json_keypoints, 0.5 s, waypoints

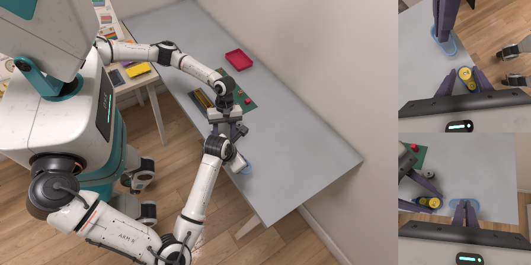R 557 -90 82, 46 19 -87, 38 -92 0, 7. L 515 10 37, 0 -41 -91, -100 -1 0, 54. Base. Camera 344 -427 866, 8 52 -85, 99 -14 0
{"right": {"points": [501.6, -112.3, 185.9, 552.0, -77.0, 82.0, 562.2, -102.0, 82.0]}, "left": {"points": [514.8, 58.8, 146.8, 478.0, 9.6, 37.3, 552.1, 10.1, 37.3]}, "base": [0.0, 0.0, 0.000]}

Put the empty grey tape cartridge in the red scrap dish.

{"right": {"points": [482.6, -69.7, 177.9, 533.7, -37.8, 73.6, 541.5, -56.3, 73.7]}, "left": {"points": [534.0, 105.8, 175.5, 509.2, 42.5, 69.9, 582.0, 56.4, 70.4]}, "base": [-0.1, 0.0, 0.000]}
